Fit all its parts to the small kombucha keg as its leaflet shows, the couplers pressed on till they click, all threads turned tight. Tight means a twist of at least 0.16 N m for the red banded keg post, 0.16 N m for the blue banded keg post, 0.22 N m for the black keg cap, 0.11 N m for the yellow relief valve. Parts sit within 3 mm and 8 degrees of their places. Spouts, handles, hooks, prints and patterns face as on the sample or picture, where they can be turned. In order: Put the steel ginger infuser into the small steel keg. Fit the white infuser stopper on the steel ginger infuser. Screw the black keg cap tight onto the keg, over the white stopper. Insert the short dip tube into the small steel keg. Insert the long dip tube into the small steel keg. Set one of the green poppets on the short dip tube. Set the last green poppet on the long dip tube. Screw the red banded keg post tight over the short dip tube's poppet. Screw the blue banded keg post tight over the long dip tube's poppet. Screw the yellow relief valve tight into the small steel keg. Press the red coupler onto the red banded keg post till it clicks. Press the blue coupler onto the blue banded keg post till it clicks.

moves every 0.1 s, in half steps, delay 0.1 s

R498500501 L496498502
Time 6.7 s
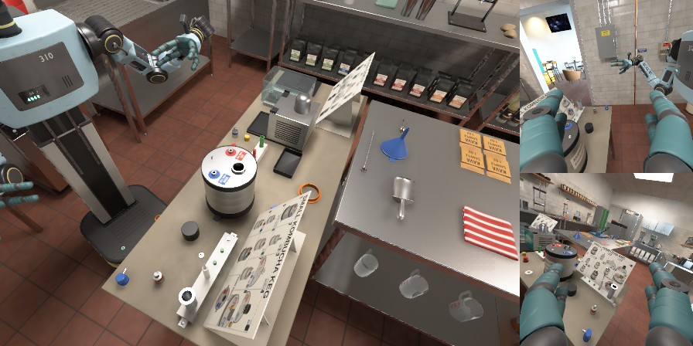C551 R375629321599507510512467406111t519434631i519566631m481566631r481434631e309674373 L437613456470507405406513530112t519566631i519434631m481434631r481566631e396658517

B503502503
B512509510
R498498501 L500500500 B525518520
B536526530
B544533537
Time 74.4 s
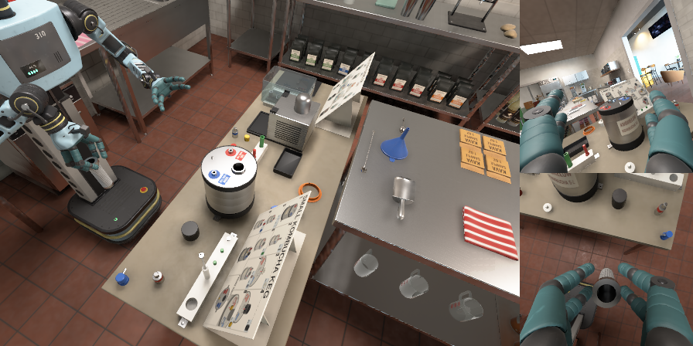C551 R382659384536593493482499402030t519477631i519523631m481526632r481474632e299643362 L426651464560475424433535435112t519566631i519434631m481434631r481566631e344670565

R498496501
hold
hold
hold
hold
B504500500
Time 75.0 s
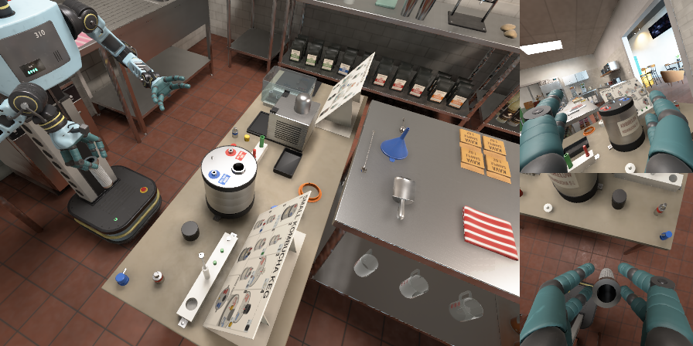C551 R382658384536593493482499402030t519477631i519523631m481526632r481474632e299642362 L426650464560475424433535435112t519566631i519434631m481434631r481566631e344670565

B511500500
B520500500
B529500500
B537500501
B543501501
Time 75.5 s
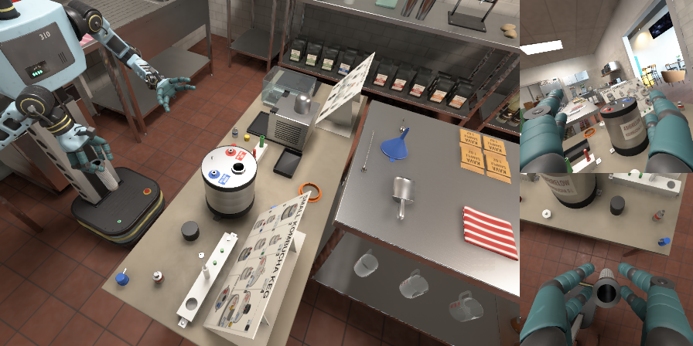C551 R389658380536593493482499402030t519477631i519523631m481526632r481474632e306642359 L434650460560475424433535435112t519566631i519434631m481434631r481566631e350670562

B549501501
B554500500
B558500501
L500500500 B560500501
B562501501
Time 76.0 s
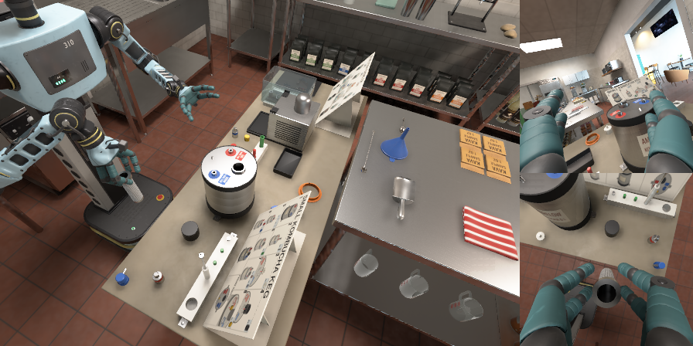C551 R414658369536593493482499402030t519477631i519523631m481526632r481474632e329642348 L458650449560475424433535435112t519566631i519434631m481434631r481566631e373670551

B563501500
B562501501
B560500501
B556500501
B552500500
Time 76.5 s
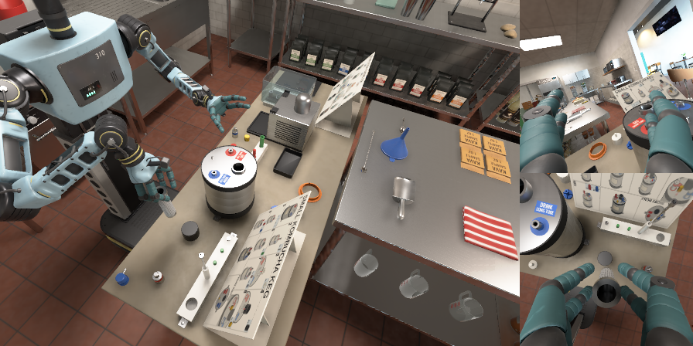C551 R443658356535593493482499402030t519477631i519523631m481526632r481474632e358642335 L487651437560475424433535435112t519566631i519434631m481434631r481566631e401669538

B546501500
B540500501
B533500501
B526500501
B518501500
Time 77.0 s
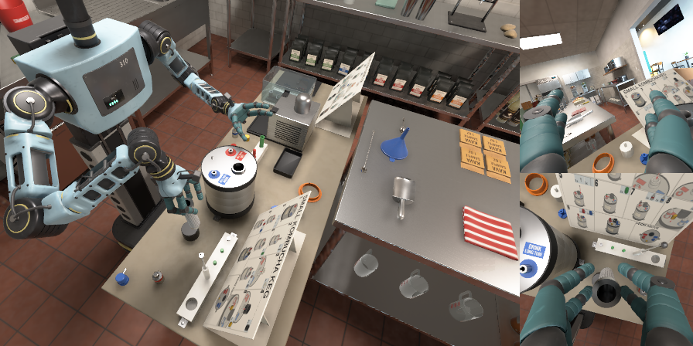C551 R463659348535593493483499402030t519477631i519523631m481526632r481474632e379642325 L506651428561475425433535435112t519566631i519434631m481434631r481566631e422669529

B509500500
hold
hold
hold
hold
